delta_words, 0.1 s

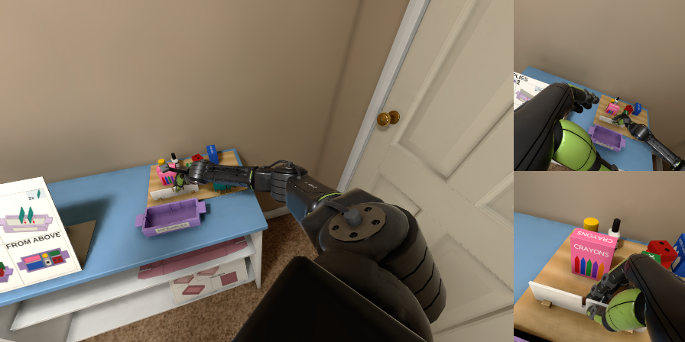R -313 607 562, -49 87 -8, -26 -5 97, 1, tips 15 37 125, 24 53 126, 7 54 126, -10 40 66, -22 39 59. L -373 42 120, 59 62 52, 72 -11 -69, 96, tips 15 12 123, 21 -106 124, 4 -106 125, -13 -107 122, -28 -104 102. Base. Head -50 43. Camera 1417, 0 68 74, 100 0 0

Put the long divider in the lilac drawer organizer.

R down 1 close 1t501514495i498495497m499495497r500500497l501500497 L right 0 B500500500
